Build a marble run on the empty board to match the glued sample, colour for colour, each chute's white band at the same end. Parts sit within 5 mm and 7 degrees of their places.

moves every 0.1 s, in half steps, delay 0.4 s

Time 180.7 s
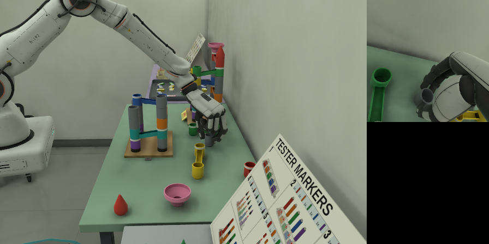C523 R527630519501600500589500454032t521536677i534589678m509589678r486557594l470555584e421505492

R496460500500502500500r500500496l501501496
R488438501500506500500r500501496
R479422506500510500500t501515496r500501496l500501497
R469412511500514502500
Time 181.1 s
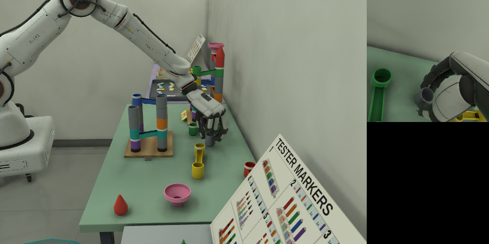C523 R527630519500600500589500454030t522539676i534591678m509590678r486557590l470556580e421505493

R458410514500518502500r500501496l500501497
R452412518500518502500
R446416517500520502500r499501497l500501498
R442418521500522504500
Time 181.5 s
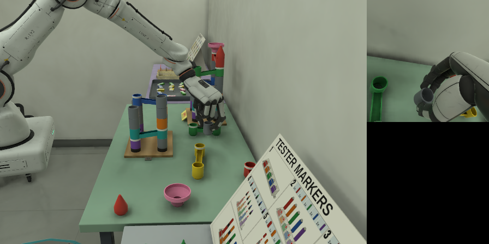C523 R523613521501600501585500447029t522539676i534590678m508590678r486558584l470558576e413497491

R438422522500522504500r499502498l500501499
R433426524500522504500
R429430525500520504500
R425436527498520504500
